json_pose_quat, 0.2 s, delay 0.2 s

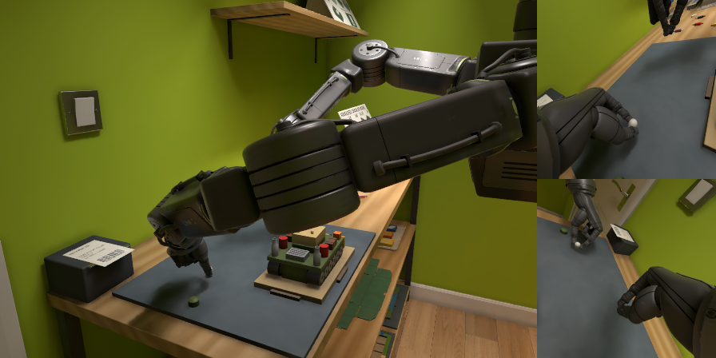R 574 27 109, 6 5 -100, 78 62 8, 0, tips 12 31 103, 16 40 104, 5 37 58, -8 34 51, -18 34 46. L 565 224 40, -19 -28 -94, -84 55 1, 3, tips 14 -28 105, 15 -49 106, 5 -38 53, -8 -36 47, -18 -35 43. Base. Camera 142 760 411, 44 -85 -27, -89 -46 -2
{"right": {"position": [0.574, 0.027, 0.109], "rotation": [0.018, 0.434, 0.900, 0.038], "gripper": 0.000, "thumb": [0.012, 0.031, 0.103], "index": [0.016, 0.040, 0.104], "middle": [0.005, 0.037, 0.058], "ring": [-0.008, 0.034, 0.051], "little": [-0.018, 0.034, 0.046]}, "left": {"position": [0.565, 0.224, 0.040], "rotation": [0.152, 0.468, -0.867, 0.079], "gripper": 0.003, "thumb": [0.014, -0.028, 0.105], "index": [0.015, -0.049, 0.106], "middle": [0.005, -0.038, 0.053], "ring": [-0.008, -0.036, 0.047], "little": [-0.018, -0.035, 0.043]}, "base": [0.000, 0.000, 0.000]}

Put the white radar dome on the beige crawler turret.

{"right": {"position": [0.574, 0.026, 0.109], "thumb": [0.012, 0.034, 0.102], "index": [0.016, 0.041, 0.104]}, "left": {"position": [0.566, 0.225, 0.033], "rotation": [0.335, 0.487, -0.778, 0.210], "gripper": 0.000, "thumb": [0.016, -0.044, 0.099], "index": [0.016, -0.032, 0.100], "middle": [0.005, -0.038, 0.052]}}
